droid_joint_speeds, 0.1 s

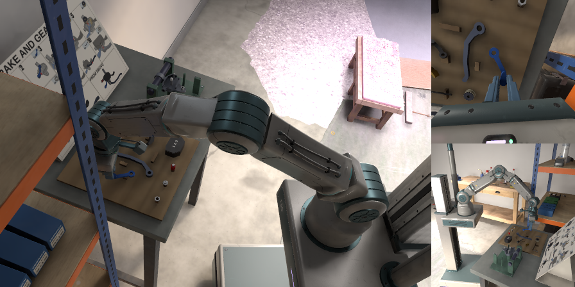R joints 0 51 -24 82 23 53 -24, 640 -150 911, -1 -1 -100, 10 99 -1, 14. Torso joints 555. Base. Camera 512 424 1861, -14 -58 -80, -99 4 14

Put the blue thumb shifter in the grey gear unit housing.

[0.47, -0.25, 0.25, 0.19, -0.33, -0.01, -1.28, 1.00, 0.000, 0.000, 0.000, 0.00]
